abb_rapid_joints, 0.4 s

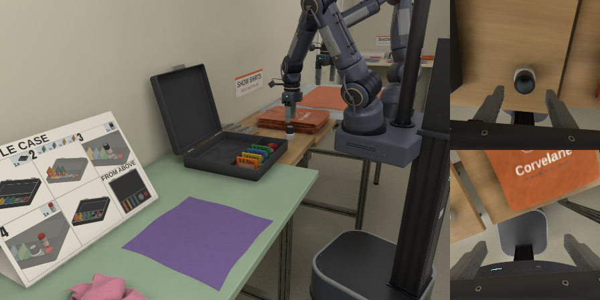R joints -44 19 -10 110 -15 63 42, 348 -50 223, 0 0 -100, 0 -100 0, 110. L joints -1 22 5 124 -34 41 50, 363 196 96, 0 0 -100, 30 -95 0, 59. Torso joints 569. Base. Camera -459 1364 514, 68 -63 -37, -69 -72 -4
T_ROB_R: MoveAbsJ [-43.7,19.4,-9.7,109.7,-14.9,63.5,42.4], vmax, fine, tool0;
T_ROB_R: g_MoveTo 110.0;
T_ROB_L: MoveAbsJ [-0.7,22.2,4.9,123.8,-34.4,41.1,50.3], vmax, fine, tool0;
T_ROB_L: g_MoveTo 58.7;
Set_torso [568.9];
Set_base [0.0,0.0,0.0];

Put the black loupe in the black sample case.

T_ROB_R: MoveAbsJ [-43.7,19.4,-9.7,109.8,-14.9,63.5,42.4], vmax, fine, tool0;
T_ROB_L: MoveAbsJ [-1.1,28.8,1.3,124.9,-39.7,33.4,54.5], vmax, fine, tool0;
Set_base [0.2,0.0,0.0];
